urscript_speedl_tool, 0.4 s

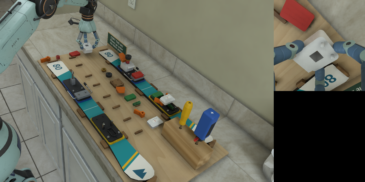R -183 683 1223, 0 100 0, 63 0 78, 52, tips 0 -36 146, 28 17 146, -29 18 146. Base. Camera 750, 8 62 78, 99 -13 0

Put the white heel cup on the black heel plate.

speedl(in_tool([-0.006, -0.008, -0.034, 0.00, 0.00, 0.00]), a=5)
rq_move(187)
set_thumb([0.000, 0.000, 0.000])
set_index([0.004, -0.002, 0.002])
set_middle([-0.001, -0.005, -0.001])
set_base([0.000, 0.000, 0.000])
